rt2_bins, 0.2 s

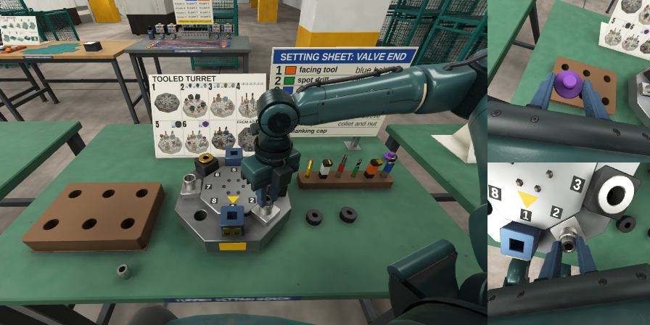R 374 -195 142, 0 0 -100, 17 -99 0, 23. L 507 317 286, 73 -22 -65, -29 -96 0, 42. Base. Head -22 40. Camera 108 -32 506, 71 -28 -64, -37 -93 0

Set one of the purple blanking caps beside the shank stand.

0 129 128 128 128 128 128 169 130 123 122 128 128 126 179 128 128 128 128 128
